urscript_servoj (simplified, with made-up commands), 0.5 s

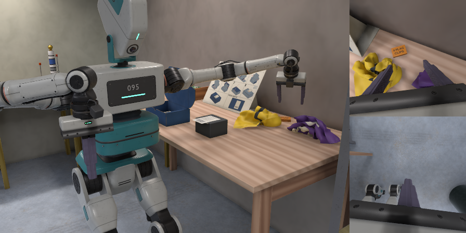R joints 109 57 -93 105 -77 100 -124, 436 -281 143, 0 0 -100, -13 -99 0, 0. L joints 138 90 -121 62 -128 103 -97, 253 818 140, -24 43 -87, 87 49 0, 95. Torso joints 239. Base. Camera 1220 -525 536, -80 53 -29, 56 83 -2
right: servoj([1.9094, 0.9895, -1.6256, 1.8255, -1.3357, 1.7441, -2.1607])
right: rq_move(255)
left: servoj([2.4045, 1.5651, -2.1112, 1.0839, -2.2372, 1.8033, -1.6852])
left: rq_move(66)
set_torso([0.239])
set_base([0.000, 0.000, 0.0000])

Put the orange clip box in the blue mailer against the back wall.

left: servoj([2.3534, 1.6247, -2.0677, 0.8444, -2.3149, 1.6675, -1.7667])
